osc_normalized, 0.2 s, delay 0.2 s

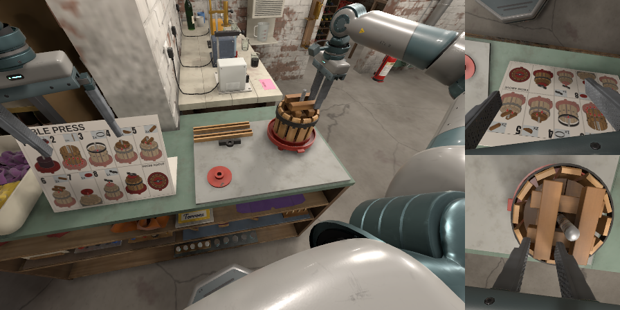R 523 -588 220, 0 0 -100, 96 -29 0, 38. L 520 143 334, 0 0 -100, 0 100 0, 128. Base. Camera 124 -36 610, 58 -28 -76, -44 -90 0

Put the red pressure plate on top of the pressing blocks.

[-0.191, 0.151, 0.033, 0.000, 0.000, 0.000, 0.03, 0.000, 0.000, 0.000, 0.000, 0.000, 0.000, -1.00, 0.000, 0.000, 0.000]
